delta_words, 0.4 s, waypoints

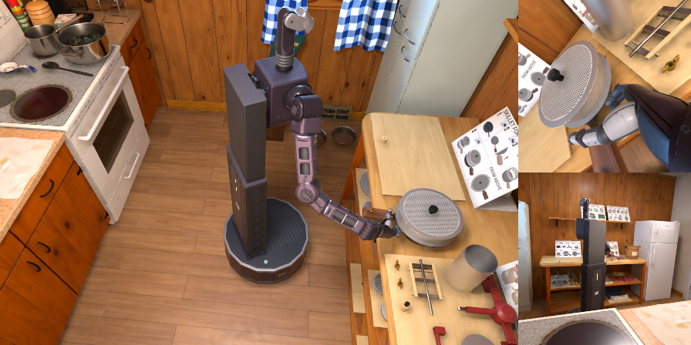R 548 1254 778, 40 30 86, 63 59 -50, 60, tips 37 -4 102, 19 67 88, 4 71 94, -10 42 100, -21 37 83. Base. Camera 1352, 0 77 64, 100 0 0

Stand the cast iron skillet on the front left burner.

R left 1 down 14 tipaway 0 open 1t500500500i500500500m500500500r500500500l498496499
